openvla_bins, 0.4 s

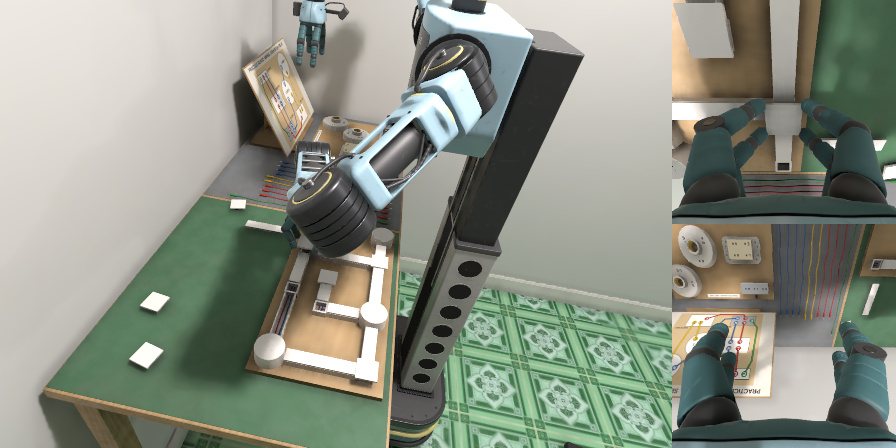R -69 -465 1062, -10 78 61, -15 60 -79, 112, tips 19 -66 131, 19 66 131, -19 66 131, -19 -66 131. L -70 39 917, -11 78 61, -98 -19 7, 35, tips 19 25 131, 19 -26 131, -19 -26 131, -19 25 131. Base. Camera 658, 10 -78 -62

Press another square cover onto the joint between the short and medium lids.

128 128 128 128 128 128 255 128 128 128 128 128 128 128 128 128 128 128 128 127 136 134 128 128 128 46 128 128 128 128 128 128 128 128 128 128 128 128 128 128 128
